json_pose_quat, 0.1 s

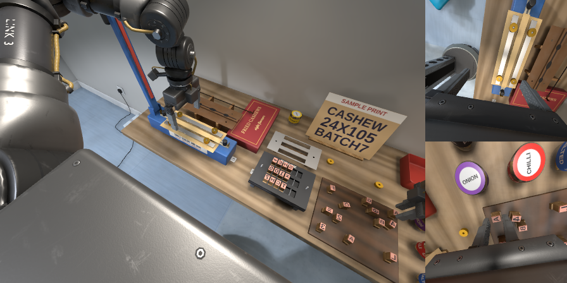R 555 -395 47, 0 0 -100, -100 2 0, 27. L 431 331 209, 0 0 -100, 100 -2 0, 110. Base. Camera 114 38 621, 52 31 -80, 51 -86 0
{"right": {"position": [0.555, -0.395, 0.047], "rotation": [0.002, 0.700, -0.714, 0.000], "gripper": 0.027}, "left": {"position": [0.431, 0.331, 0.209], "rotation": [0.000, -0.715, -0.699, 0.000], "gripper": 0.110}, "base": [0.000, 0.000, 0.000]}

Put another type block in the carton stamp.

{"right": {"position": [0.555, -0.395, 0.043]}}
